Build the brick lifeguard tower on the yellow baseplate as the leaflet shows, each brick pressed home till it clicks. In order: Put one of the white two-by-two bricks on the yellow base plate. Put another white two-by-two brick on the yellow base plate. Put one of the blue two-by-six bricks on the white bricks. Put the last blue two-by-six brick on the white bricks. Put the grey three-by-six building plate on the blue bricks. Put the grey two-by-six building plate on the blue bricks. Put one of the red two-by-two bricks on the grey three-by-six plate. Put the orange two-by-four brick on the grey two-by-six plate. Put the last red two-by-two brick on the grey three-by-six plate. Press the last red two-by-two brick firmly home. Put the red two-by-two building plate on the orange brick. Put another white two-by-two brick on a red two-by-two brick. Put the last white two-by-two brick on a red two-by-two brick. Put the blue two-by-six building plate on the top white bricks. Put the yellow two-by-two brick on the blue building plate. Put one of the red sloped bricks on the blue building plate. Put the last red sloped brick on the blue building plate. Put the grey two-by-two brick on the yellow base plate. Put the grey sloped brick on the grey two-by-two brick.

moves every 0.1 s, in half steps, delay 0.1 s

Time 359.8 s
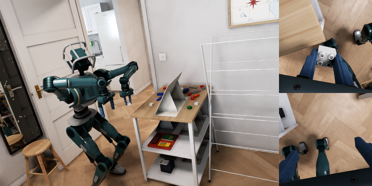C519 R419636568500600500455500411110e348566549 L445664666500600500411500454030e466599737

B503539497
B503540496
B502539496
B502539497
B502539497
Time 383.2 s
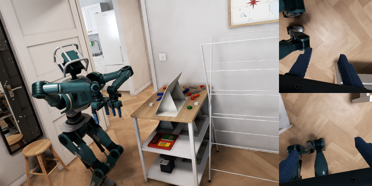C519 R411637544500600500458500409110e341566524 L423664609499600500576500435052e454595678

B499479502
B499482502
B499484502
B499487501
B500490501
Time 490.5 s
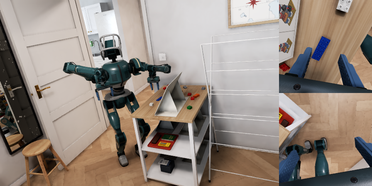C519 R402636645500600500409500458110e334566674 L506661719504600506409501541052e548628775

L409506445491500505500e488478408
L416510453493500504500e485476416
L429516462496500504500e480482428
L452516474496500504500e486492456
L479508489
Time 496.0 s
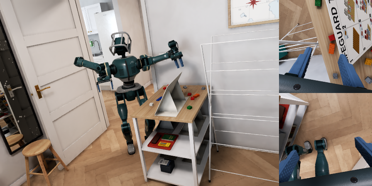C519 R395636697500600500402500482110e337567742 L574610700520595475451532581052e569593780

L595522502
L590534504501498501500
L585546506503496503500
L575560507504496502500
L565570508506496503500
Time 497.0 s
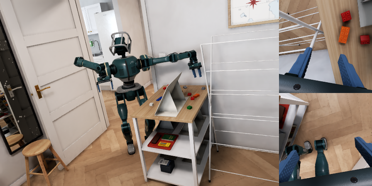C519 R395636697500600500402500482110e337567742 L609643704513598485445520581052e570603779

L494598514508496509500
L487596515509496510500
L482594513511496509500e496526493
L480586510510496507500e495522494
L483574511507496507500
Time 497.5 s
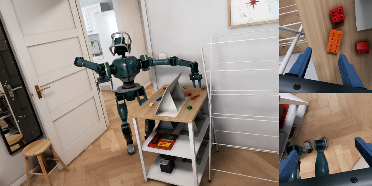C519 R395637697500600501402500482110e337567742 L606670707505600494441508580052e570612778

L484562509505496506500
L487548507504498504500
L493524504503500503500
L499506501
hold
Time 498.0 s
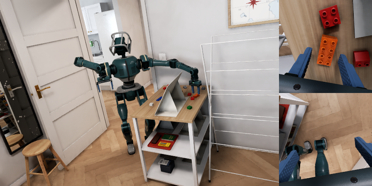C519 R395636697500600501402500482110e337567742 L603683709501600499439502579052e568617776

hold
L501514501500498500500
L500528503500496500500
L500530503501496501500
L499524501
L499516501500498500500
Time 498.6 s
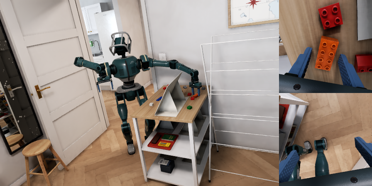C519 R395636697500600501402500482110e337567742 L603688710500600499437501578052e568619775

L500510500499498499460
L501504501500500500460
L500500500500500500460
L500500500500500500460
L500500500500500500466
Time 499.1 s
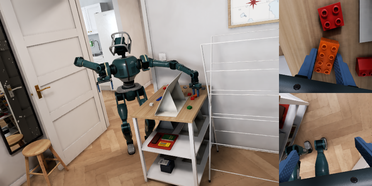C519 R395636697500600501402500482110e337567742 L603690710500600499436501577031e568621775

hold
L500494500
L506470500497502500500
L511440500492502500500
L516416499489504500500
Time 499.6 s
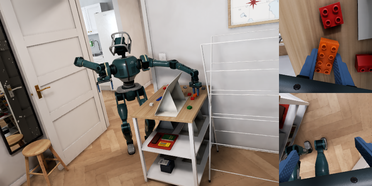C519 R395637697500600501402500482110e337567742 L604685710500600497437502578030e568620776

L518404499486504499500
L518402499486506499500e511464530
L517404498486506499500e509462522
L512402495485506498500
L507402493485506498500
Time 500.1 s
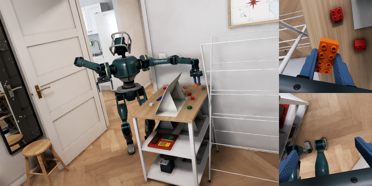C519 R395637697500600501402500482110e337567742 L608659709501599484441514579030e572610784

L502400490485508498500
L495400486485510498500
L484402482486510497500
L475406479486510497500
L463412474486510497500
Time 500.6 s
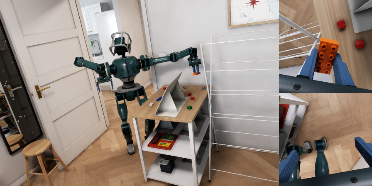C519 R395636697500600501402500482110e337567742 L606632706501595469448527581030e572603786

L450418470487510495500
L439430466490510495500e495474488
L431438463493510495500
L425448463495512494500
L419456463495512494500
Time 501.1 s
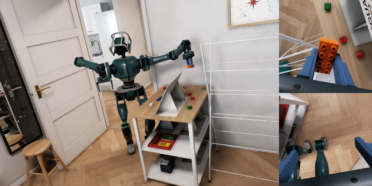C519 R395636697500600500402500482110e337567742 L590611698502592460458537583030e571597784

L415464464497512494500
L412470464500512494500
L412478464503512494500
L408484465503512494500e478480461
L408488468505514493500e475478461
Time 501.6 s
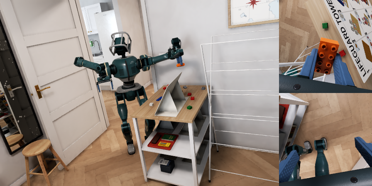C519 R395637697500600501402500482110e337567742 L567603688503591460470539587030e567593775

L408492471509516492500e469480455
L403500475514518492500e463480447
L406510478523522492500
L422528480533526494500
L436544478538528497500
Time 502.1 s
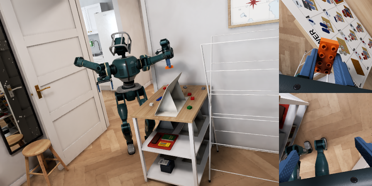C519 R395636697500600500402500482110e337567742 L541603681504596473489528595030e557588762

L449550471534522501500
L458548466525514504500
L469538466517508504500
L477526472510504502500
L486514485
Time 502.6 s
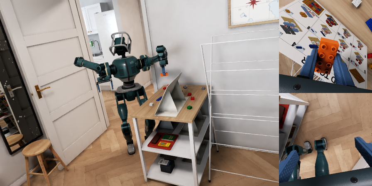C519 R395637697500600500402500482110e337567742 L529615673500600498504502600030e539588745

hold
hold
hold
hold
B500499502
B501497508
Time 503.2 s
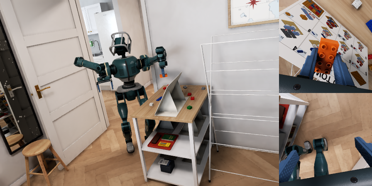C519 R395636697500600501402500482110e337567742 L528616672500600498504502600030e535588743

B502494516
B503490524
B504487532
B505484541
B506481548
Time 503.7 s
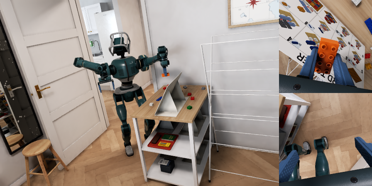C519 R400636692500600500403500475110e338567733 L534616677500600498497502600030e536588748

B507478554
B508476560
B509475565
B510472571
B510470575
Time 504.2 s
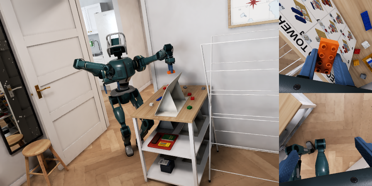C519 R415636679500600501411500455110e346567706 L549616693501600498476502597030e536588763

B510470577
B511470579
L501500501501500501500 B512469581
B512468582
L499500499 B511468582
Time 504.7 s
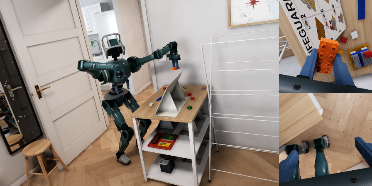C519 R440636668500600500428500431110e366567673 L564616721501600499448501585030e531588784

B511468580
B511469577
B510471574
B510473571
B509474566
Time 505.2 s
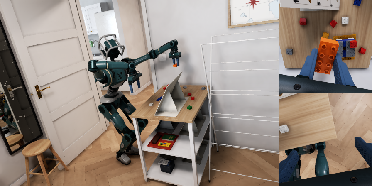C519 R467637664499600500452500412110e395567647 L570616751501600499425501566030e520588801

B508476561
B507478555
B506481548
B505484541
B504487533
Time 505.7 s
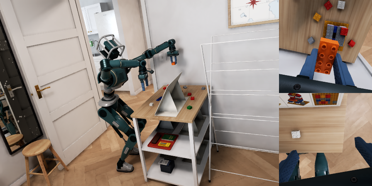C519 R488636667499600500473500404110e421567634 L568616775501600499412501548030e508588812

B503490525
B502493517
B501497509
hold
hold
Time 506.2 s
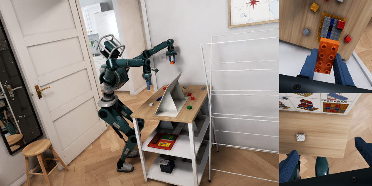C519 R495637669499600500481500402110e432567631 L566616784501600499408501540030e503588816

hold
hold
hold
L500504500
L499528496497498494500
L495554491498498489500
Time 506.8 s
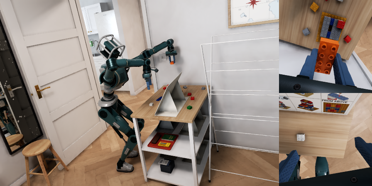C519 R495636669500600500481500402110e432567631 L566616784501600499408501540030e503588816

L493576493499500490500
L493586490502502493500
L492592488506506503500
L491590490509510510500
L492592494508508512500e505532490
